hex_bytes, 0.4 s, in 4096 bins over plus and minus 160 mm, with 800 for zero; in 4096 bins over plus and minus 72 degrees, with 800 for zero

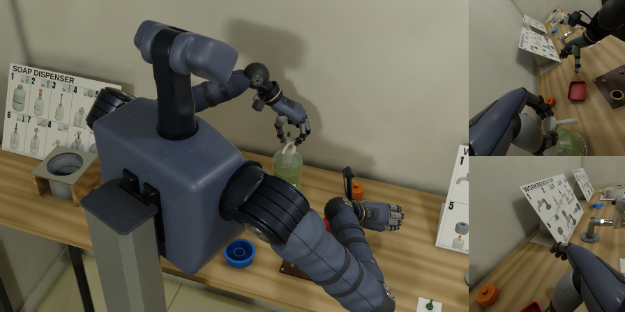R 377 1224 1232, 10 71 70, 99 0 -14, 96, tips 16 -23 117, 21 117 117, 4 117 119, -13 118 115, -28 113 96. L 154 1101 1396, 0 100 0, -99 0 16, 25, tips 15 -25 124, 24 -65 126, 7 -66 125, -10 -43 56, -22 -41 51. Base. Camera 2201, 0 64 77, 100 1 0

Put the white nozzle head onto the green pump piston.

8008008008008008000068008008008008008008008008008008008008008008005E185E6BD7F97F9825E38800800800800800800800800800800800800800800800800800800
